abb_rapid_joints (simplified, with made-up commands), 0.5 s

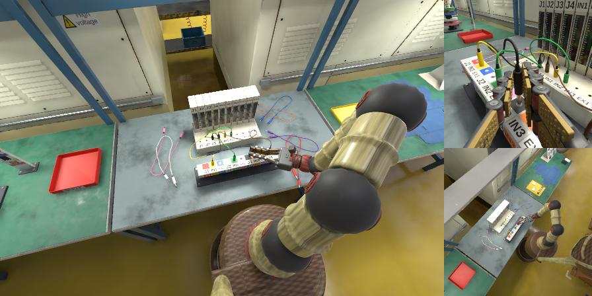R joints 51 19 48 107 72 81 5, 424 -71 176, 55 82 -18, 83 -56 0, 12. Torso joints 246. Base. Camera 41 172 923, 50 -12 -86, -23 -97 0
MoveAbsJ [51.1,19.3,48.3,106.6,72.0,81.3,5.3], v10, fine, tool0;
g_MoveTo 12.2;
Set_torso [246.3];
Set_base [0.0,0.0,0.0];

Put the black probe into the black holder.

MoveAbsJ [50.7,20.4,48.9,105.9,72.6,81.0,4.4], v20, fine, tool0;
g_MoveTo 7.5;
Set_base [0.2,0.0,0.0];
